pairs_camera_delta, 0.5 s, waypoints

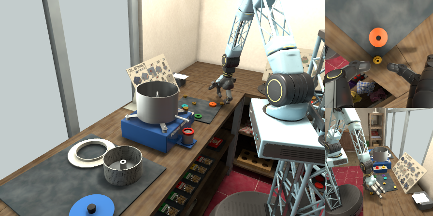R 389 -56 1653, -3 80 60, -30 -58 76, 40, tips 0 -33 158, 30 124 157, 0 30 160, -30 124 157. Base. Camera 755, 1 -89 -46

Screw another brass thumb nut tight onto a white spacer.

position x=-8 y=-12 z=-10 rotation rx=+6.9 ry=+18.0 rz=-25.8 grip=+1 thumb thumb_x=+0 thumb_y=+0 thumb_z=+0 index index_x=+0 index_y=+0 index_z=+1 middle middle_x=+0 middle_y=+0 middle_z=+0 ring ring_x=+0 ring_y=+0 ring_z=+0 | base forward=+0 left=+0 turn_left=+0.0
